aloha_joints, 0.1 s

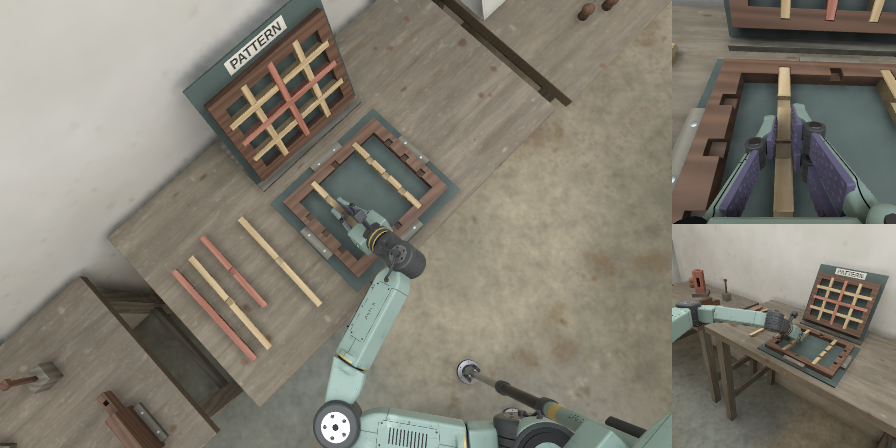R joints -46 81 90 120 149 79 -77, 832 -103 38, 80 0 -59, 1 -100 2, 15. Torso joints 618. Base. Camera 655 91 1162, 14 -14 -98, -70 -72 0
[-0.806, 1.412, 1.569, 2.088, 2.606, 1.380, -1.351, 0.12, 0.618, 0.000, 0.000, 0.000]

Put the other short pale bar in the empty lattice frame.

[-0.806, 1.411, 1.570, 2.088, 2.608, 1.380, -1.351, 0.21, 0.618, 0.000, 0.000, 0.000]
